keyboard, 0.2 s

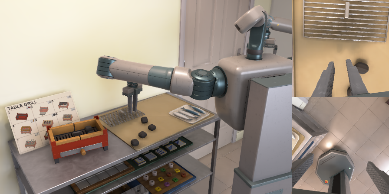R 662 504 1598, 0 100 0, 93 0 -36, 128. L -91 770 1563, -3 100 2, 64 0 77, 28. Base. Camera 873, 0 40 92, 100 1 0

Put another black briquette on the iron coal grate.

L> d17 f3 s4 i5 e7 j5 z14
